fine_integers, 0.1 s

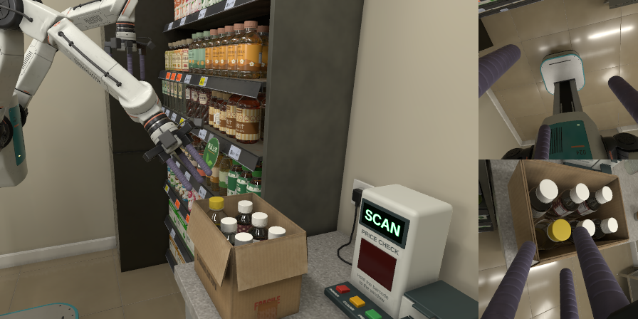R 596 -634 249, 47 -47 -74, 52 -53 67, 52. L 510 -58 471, 0 0 -100, 0 -100 0, 116. Camera 349 -1396 523, 41 87 -27, 91 -42 3
59600,-63352,24936,22561,9289,3585,5248,51024,-5765,47140,-31403,1,0,11600

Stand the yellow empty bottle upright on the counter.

60052,-63926,24096,22566,9292,3577,5248,51044,-5774,47136,-31413,1,-14,11600
